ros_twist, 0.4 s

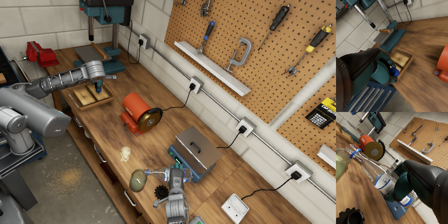R 585 -298 138, 56 19 -81, 66 49 57, 56, tips 15 11 124, 21 81 125, 4 83 125, -12 83 122. L 644 296 244, -2 -1 -100, -62 -79 2, 22, tips 15 -29 124, 25 -67 126, 6 -65 125, -11 -43 56. Base. Camera 82 -360 1002, 67 26 -70, 56 -79 24

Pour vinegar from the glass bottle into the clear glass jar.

right_twist: {linear: {x: 0.001, y: -0.001, z: 0.003}, angular: {x: -0.03, y: -0.03, z: -0.01}}
right_gripper: {position: 0.042}
right_thumb: {thumb_x: 0.000, thumb_y: 0.000, thumb_z: 0.000}
right_index: {index_x: 0.000, index_y: 0.000, index_z: 0.000}
right_middle: {middle_x: 0.000, middle_y: 0.000, middle_z: 0.000}
right_ring: {ring_x: 0.000, ring_y: 0.000, ring_z: 0.000}
left_twist: {linear: {x: 0.000, y: 0.000, z: 0.000}, angular: {x: 0.00, y: 0.00, z: 0.00}}
left_gripper: {position: 0.007}
left_thumb: {thumb_x: 0.000, thumb_y: 0.000, thumb_z: 0.000}
left_index: {index_x: 0.000, index_y: 0.000, index_z: 0.000}
left_middle: {middle_x: 0.000, middle_y: 0.000, middle_z: 0.000}
left_ring: {ring_x: 0.000, ring_y: 0.000, ring_z: 0.000}
cmd_vel: {linear: {x: 0.000, y: 0.000}, angular: {z: 0.000}}
